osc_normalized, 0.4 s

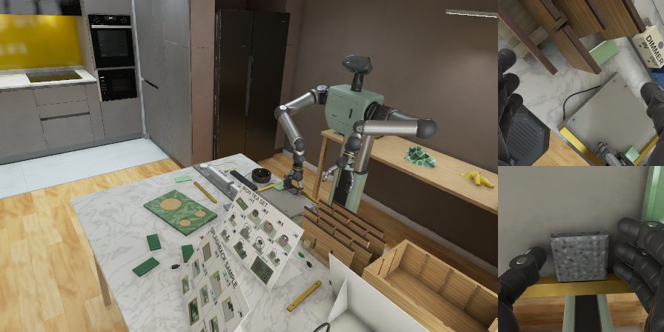R 484 13 40, 2 -1 -100, 4 -100 1, 62, tips 0 -41 145, 23 40 146, 0 39 146, -23 39 147. L 514 325 262, 47 10 -88, 70 -65 30, 113, tips 0 66 145, 23 -64 147, 0 -65 147, -23 -65 147. Base. Camera 1741 1143 1080, -55 -69 -47, -80 59 7

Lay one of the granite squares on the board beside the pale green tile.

[-0.002, 0.008, 0.039, -0.254, 0.000, -0.027, 0.01, 0.000, 0.000, 0.000, 0.000, 0.000, 0.000, 0.000, 0.000, 0.000, 0.000, 0.000, 0.000, 0.000, 0.002, -0.001, 0.000, 0.000, 0.000, -0.79, 0.000, 0.000, 0.000, 0.000, 0.000, 0.000, 0.000, 0.000, 0.000, 0.000, 0.000, 0.000, 0.000, 0.000, 0.000]
